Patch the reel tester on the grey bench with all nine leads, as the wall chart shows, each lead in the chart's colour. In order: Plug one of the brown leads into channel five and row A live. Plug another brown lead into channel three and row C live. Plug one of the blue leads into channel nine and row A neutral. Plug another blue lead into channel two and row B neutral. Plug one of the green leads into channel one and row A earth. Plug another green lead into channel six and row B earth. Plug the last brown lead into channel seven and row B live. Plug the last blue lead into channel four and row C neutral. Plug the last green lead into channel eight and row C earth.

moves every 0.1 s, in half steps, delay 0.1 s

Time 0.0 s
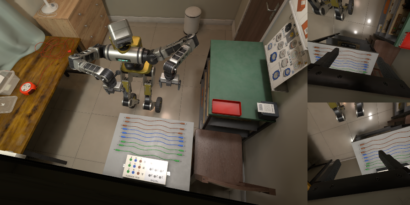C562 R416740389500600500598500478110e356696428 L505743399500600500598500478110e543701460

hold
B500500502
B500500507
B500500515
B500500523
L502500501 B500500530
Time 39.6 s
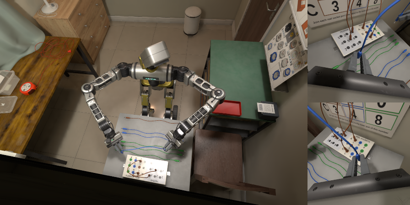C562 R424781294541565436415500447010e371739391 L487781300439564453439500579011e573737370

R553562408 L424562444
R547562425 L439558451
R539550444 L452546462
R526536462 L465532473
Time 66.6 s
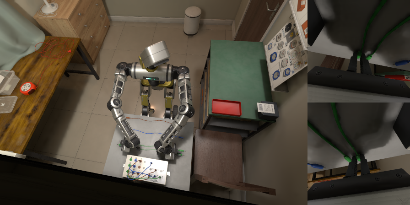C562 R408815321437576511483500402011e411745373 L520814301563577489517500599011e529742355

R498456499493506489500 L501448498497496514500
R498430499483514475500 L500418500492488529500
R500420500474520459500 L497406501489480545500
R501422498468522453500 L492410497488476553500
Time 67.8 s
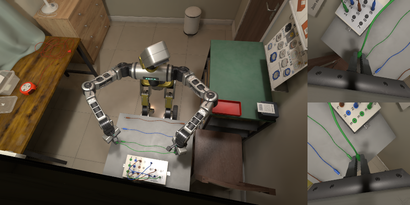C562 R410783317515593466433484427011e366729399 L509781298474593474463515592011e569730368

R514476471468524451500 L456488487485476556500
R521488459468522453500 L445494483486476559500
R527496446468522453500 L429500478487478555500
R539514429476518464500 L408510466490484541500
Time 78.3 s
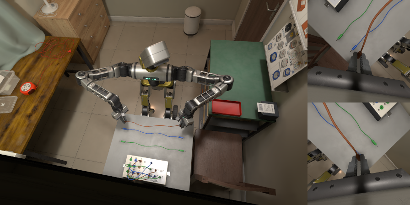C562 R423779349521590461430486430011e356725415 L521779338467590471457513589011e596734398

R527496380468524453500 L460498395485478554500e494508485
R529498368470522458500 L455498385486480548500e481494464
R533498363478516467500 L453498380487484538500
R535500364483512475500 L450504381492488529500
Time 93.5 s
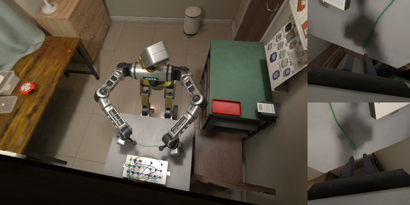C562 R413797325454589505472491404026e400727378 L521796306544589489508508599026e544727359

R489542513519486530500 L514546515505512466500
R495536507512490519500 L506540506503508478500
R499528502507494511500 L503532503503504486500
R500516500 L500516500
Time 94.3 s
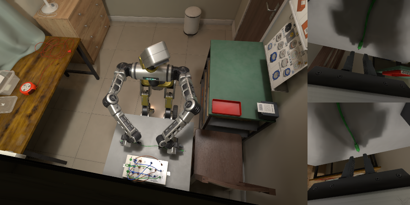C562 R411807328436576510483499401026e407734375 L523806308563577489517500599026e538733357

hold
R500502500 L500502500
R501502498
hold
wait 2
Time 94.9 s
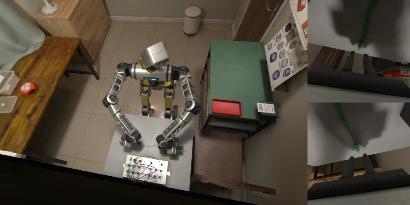C562 R411807328436577511483499401026e407734375 L523807308563577489517500599026e538733357

R500514500 L499516497
R499530502 L499530497
R500536500502502501500 L500536500e500534494
R500532500 L500530500e506534496
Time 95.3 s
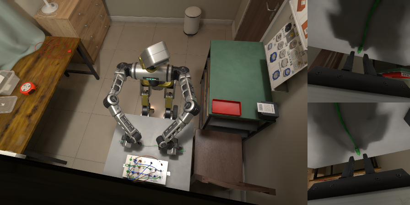C562 R411812328436576511482500402026e408737374 L523812308563577489517500599026e537737356

R500524500500500500500 L502522501e503524497
R498516499500500500474 L500514500500500500474e496508499
R500506500 Le498504499
L501506498
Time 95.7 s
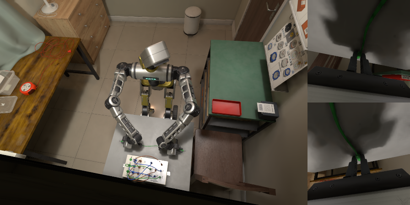C562 R411815328436576512482500402011e409740374 L523814308563576489517500599011e537740356

R500504500
R500500500499500497500 L501502498
R500480500498502495500 L501480498500498506500
R500456500493504489500 L501452498497494514500
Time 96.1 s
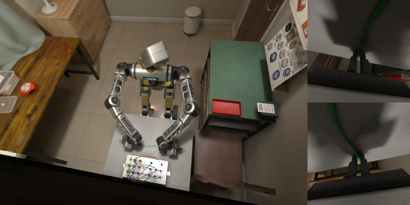C562 R411814328438577511482500402010e408738374 L523813308562577489516500599010e538739356

R500432500483512475500 L499422502490486528500
R500424500474520459500 L497412501485478543500
R501426498468524453500 L494416498484476552500
R501434496468524453500 L491426497484474552500
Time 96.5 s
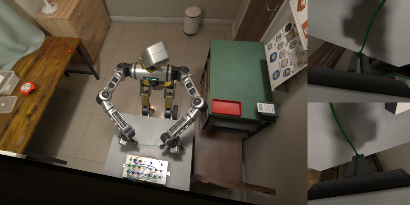C562 R411799328460592503468489406010e392726381 L523796308540591488501512599010e553729361

R502440494470522453500 L482436496484474552500
R505444493470522452500 L476442496484474554500
R505452491471522454500 L474452495484476554500e558494533
R505460491472522459500 L473464493484476554500
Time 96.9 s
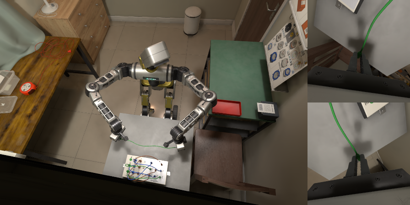C562 R412787326492599485448483416010e375722393 L518784307506598481476520595010e567727368

R506468487470522458500 L471476492484474554500
R506472483469522455500 L468482493484474554500
R509478480470522453500 L464486494484474554500
R512482477470522453500 L463492491484474554500
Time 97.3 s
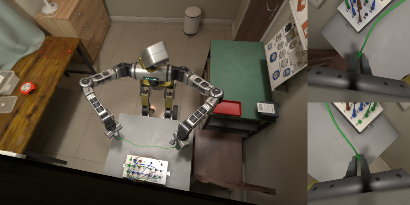C562 R413781323519591463430485430010e363726403 L511779306473590467451517586010e578731375

R516490467470522453500 L455496489484474554500
R521498457469522455500 L444500485482476551500
R534516440471518460500 L425512472484478545500
R543534426477514469500 L409526456487482538500e466520465
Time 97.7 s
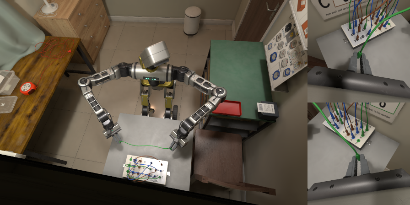C562 R418780314537571441417496444010e359734407 L499780302450571450433505574010e581737376

R547552419488508481500 L408548443492490523500e437518444
R546562423 L419562436
R541556436498502499500 L436562442
R532546450 L453552452
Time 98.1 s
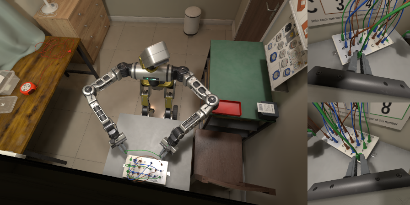C562 R428792298541564435415501447010e368741394 L482791290445564446429499571010e567742365

R523532465 L469536466
R515522476 L479524476
R506510487 L489512488
hold
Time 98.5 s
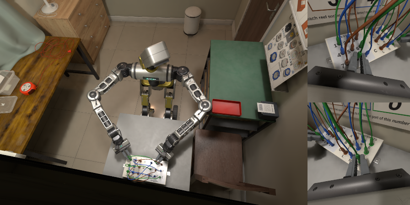C562 R431797293541564435415501447010e373745389 L477797285446564446429500571010e559746361

L500500500500500500500
hold
L500500500
hold
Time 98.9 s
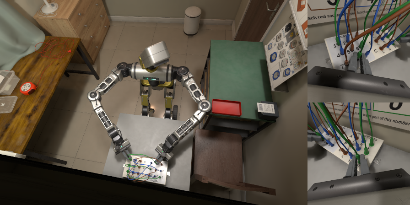C562 R431797293540564435415500447010e373744389 L477797285446564446429500571010e559746361

R500502500 L500502500
R499508502 L502508501
R499516502 L502514501
R500518500 L503516499
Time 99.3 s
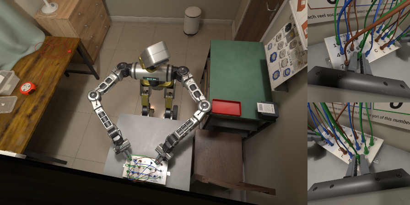C562 R431798293540564435415500447010e373745389 L477798285446564446429500571010e559747361

R500520500 L502518501
R502524501 L500524500
R500530500 L500532500
R500540500 L500538500
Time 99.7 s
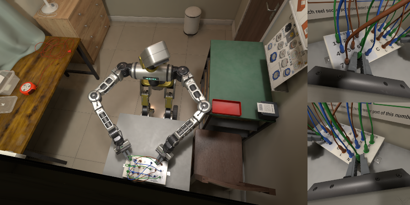C562 R431802293541563434415500447010e374747389 L477801285445563445429500571011e559749361

R500538500 L500538500
R500538500 L500538500
R500524500e506496496 L500528500
R499508502e503490497 L502508501
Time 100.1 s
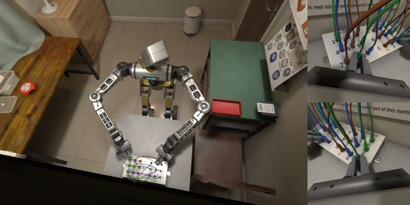C562 R431803293541562433415500447010e374748388 L477803285445562444429500571011e559750361

R499500502 L502500501
R499498502 L502498501
hold
hold
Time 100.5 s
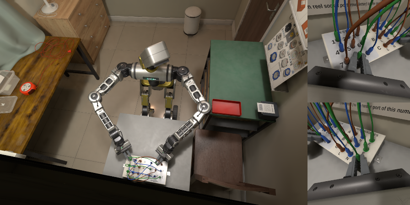C562 R431803293541564435415500447010e374747388 L477803284445564446429500571011e559749361

R499498502500500500510 L502498501501500498510
R499498502500500500504 L502498501501500498504
hold
hold
R499496504 L503496503
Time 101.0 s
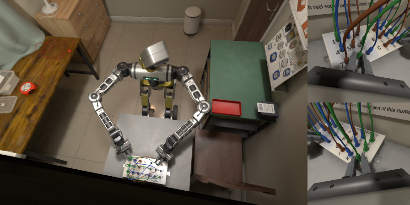C562 R431803293541564435415500447014e374747388 L477803285446564446429500571015e559749361

R492482512 L509482511
R483464526 L520464522
R473444541 L534442535e550466528
R465432558500500500531 L548432546500500500530e562460536
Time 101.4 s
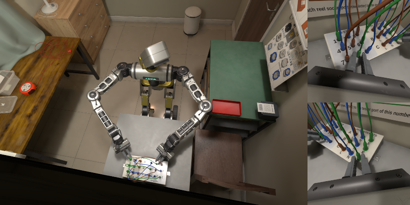C562 R428798297540564435415500447014e368742393 L480797288446564446429500571015e565745364

R459434568 L557434556
R457448570 L558448558
R462464561 L552462552
R470478549 L541478542
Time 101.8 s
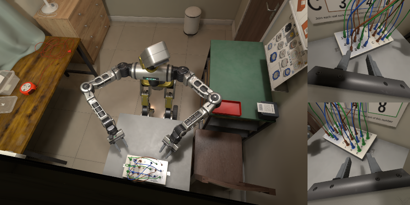C562 R420785310540564434415500448045e357738407 L492785299446564445429500571045e579740375

R479488535 L528488529
R488492521 L517494519
R495498509 L507498509
R499500502
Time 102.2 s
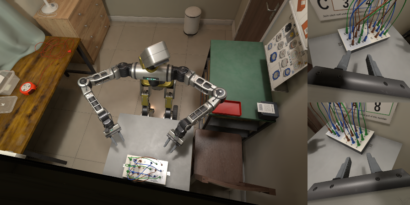C562 R416782317540564435415500447045e354738413 L497782305446564446429500571045e584740379

hold
hold
hold
hold
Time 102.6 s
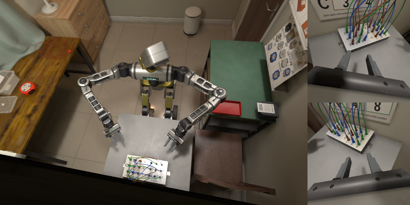C562 R416782317540564435415500447045e354738413 L498782305446564446429500571045e584740379

hold
hold
hold
hold
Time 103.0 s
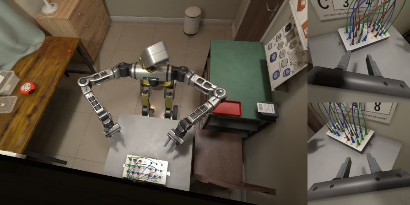C562 R416782317540564435415500447045e354738413 L498782305446564446429500571045e584740379

done
